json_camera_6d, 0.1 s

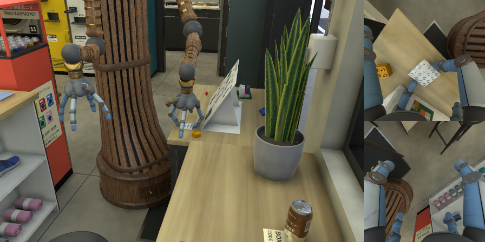R -433 -17 1344, 7 93 37, -99 3 12, 195, tips 0 -110 179, 109 0 179, 0 109 179, -109 0 179. L 23 21 1550, -1 89 45, -98 -9 17, 63, tips 0 42 174, 146 0 157, 0 -41 174, -144 0 160. Base. Camera 1487, 0 -89 -45
{"right": {"position": [-0.433, -0.017, 1.344], "rotation": [-0.106, 0.371, -0.923, -0.992, 0.025, 0.124], "gripper": 0.195, "thumb": [0.000, -0.110, 0.179], "index": [0.109, 0.000, 0.179], "middle": [0.000, 0.109, 0.179], "ring": [-0.109, 0.000, 0.179]}, "left": {"position": [0.023, 0.021, 1.550], "rotation": [-0.195, 0.439, -0.877, -0.981, -0.092, 0.172], "gripper": 0.063, "thumb": [0.000, 0.042, 0.174], "index": [0.146, 0.000, 0.157], "middle": [0.000, -0.041, 0.174], "ring": [-0.144, 0.000, 0.160]}, "base": [0.000, 0.000, 0.000]}

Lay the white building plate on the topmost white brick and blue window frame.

{"right": {"position": [-0.433, -0.017, 1.344], "rotation": [-0.106, 0.370, -0.923, -0.992, 0.025, 0.124], "gripper": 0.195, "thumb": [0.000, -0.110, 0.179], "index": [0.109, 0.000, 0.179], "middle": [0.000, 0.109, 0.179], "ring": [-0.109, 0.000, 0.179]}, "left": {"position": [0.024, 0.022, 1.551], "rotation": [-0.195, 0.439, -0.877, -0.981, -0.089, 0.174], "gripper": 0.055, "thumb": [0.000, 0.037, 0.167], "index": [0.146, 0.000, 0.157], "middle": [0.000, -0.037, 0.167], "ring": [-0.146, 0.000, 0.157]}, "base": [0.000, 0.000, 0.000]}
